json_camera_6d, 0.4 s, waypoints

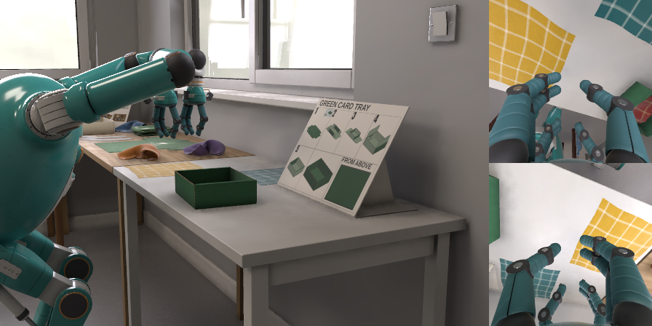R -246 -97 1832, 5 98 22, -72 -11 68, 28, tips 0 -23 145, 12 22 147, -12 22 147. L -170 -109 1909, -3 99 12, 72 10 -69, 28, tips 0 23 145, 12 -22 146, -12 -22 147. Base. Camera 365, -1 -99 -17
{"right": {"position": [-0.246, -0.097, 1.832], "rotation": [-0.689, 0.190, -0.699, -0.723, -0.114, 0.682], "gripper": 0.028, "thumb": [0.000, -0.023, 0.145], "index": [0.012, 0.022, 0.147], "middle": [-0.012, 0.022, 0.147]}, "left": {"position": [-0.170, -0.109, 1.909], "rotation": [0.695, -0.066, 0.716, 0.718, 0.105, -0.688], "gripper": 0.028, "thumb": [0.000, 0.023, 0.145], "index": [0.012, -0.022, 0.146], "middle": [-0.012, -0.022, 0.147]}, "base": [0.000, 0.000, 0.000]}

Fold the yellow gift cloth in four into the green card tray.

{"right": {"position": [-0.246, -0.097, 1.833], "rotation": [-0.689, 0.190, -0.699, -0.723, -0.114, 0.682], "gripper": 0.029, "thumb": [0.000, -0.024, 0.145], "index": [0.012, 0.022, 0.147], "middle": [-0.012, 0.022, 0.147]}, "left": {"position": [-0.170, -0.109, 1.909], "rotation": [0.695, -0.066, 0.716, 0.718, 0.105, -0.688], "gripper": 0.028, "thumb": [0.000, 0.024, 0.145], "index": [0.012, -0.023, 0.146], "middle": [-0.012, -0.022, 0.147]}, "base": [0.000, 0.061, -0.001]}
